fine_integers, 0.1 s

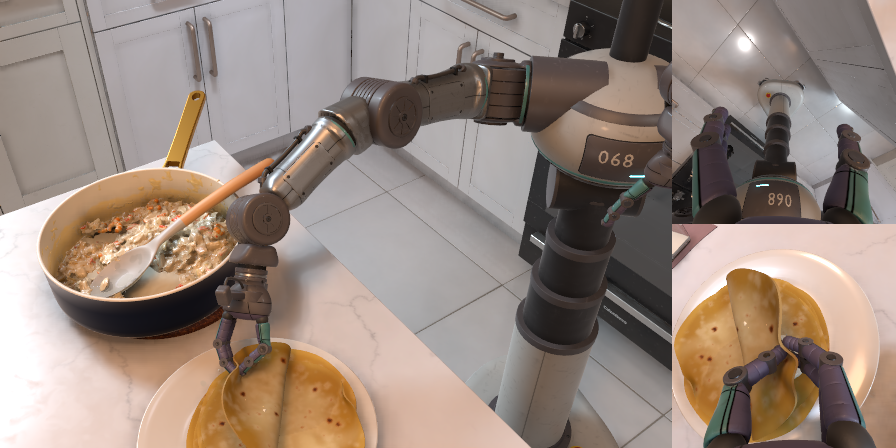R 503 -450 65, 70 1 -71, -8 -99 -10, 0, tips 0 -3 94, 8 4 96, -8 5 96. L 326 -5 198, 0 0 -100, 0 -100 0, 83, tips 0 50 96, 8 -49 97, -8 -49 97. Camera 1002 -244 719, -76 -14 -64, -18 98 0
50320,-44988,6509,-28476,1691,-11671,0,0,-302,9372,760,429,9569,-760,536,9565,32589,-464,19831,-31416,-4,3,8320,0,5004,9598,760,-4933,9671,-760,-4933,9671

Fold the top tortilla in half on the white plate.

50449,-45655,5544,-28095,2148,-12284,0,0,504,8937,760,-364,9197,-760,-132,9223,32590,-462,19828,-31416,-3,0,8320,0,5004,9598,760,-4933,9671,-760,-4933,9671
